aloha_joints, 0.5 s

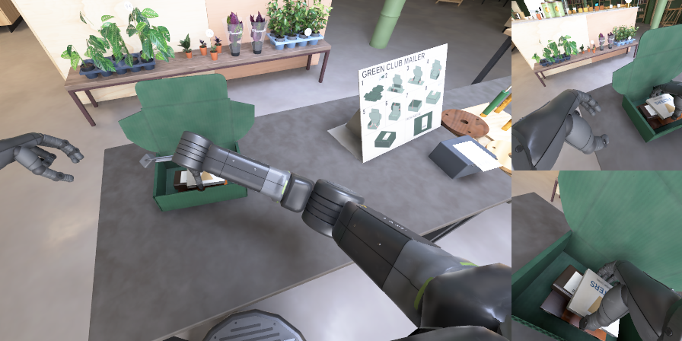R joints 56 0 -63 76 14 -82 59, 550 75 57, 2 0 -100, 100 4 2, 85, tips 16 -5 124, 21 95 126, 4 95 125, -12 95 122, -28 90 109. L joints 63 77 -63 100 96 -45 28, 502 344 190, 1 -51 -86, -100 -3 1, 46, tips 15 -16 124, 24 -77 125, 7 -77 125, -10 -41 67, -22 -39 59. Torso joints 291. Base. Head -10 48. Camera 90 -11 596, 63 -12 -77, -17 -98 1
[1.104, 1.352, -1.092, 1.740, 1.668, -0.781, 0.493, 0.48, 0.015, -0.016, 0.124, 0.024, -0.077, 0.125, 0.007, -0.077, 0.125, -0.010, -0.041, 0.067, -0.022, -0.039, 0.059, 0.973, -0.002, -1.104, 1.328, 0.247, -1.431, 1.027, 0.89, 0.016, -0.005, 0.124, 0.021, 0.095, 0.126, 0.004, 0.095, 0.125, -0.012, 0.095, 0.122, -0.028, 0.090, 0.109, 0.291, 0.000, 0.000, 0.000, -0.175, 0.838]

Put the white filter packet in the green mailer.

[1.104, 1.352, -1.092, 1.740, 1.668, -0.781, 0.493, 0.48, 0.015, -0.017, 0.124, 0.024, -0.077, 0.125, 0.006, -0.077, 0.125, -0.010, -0.041, 0.066, -0.022, -0.039, 0.058, 0.973, -0.002, -1.104, 1.330, 0.248, -1.433, 1.027, 0.96, 0.015, -0.009, 0.124, 0.021, 0.099, 0.125, 0.004, 0.099, 0.125, -0.012, 0.099, 0.122, -0.028, 0.094, 0.108, 0.291, 0.000, 0.000, 0.000, -0.174, 0.838]
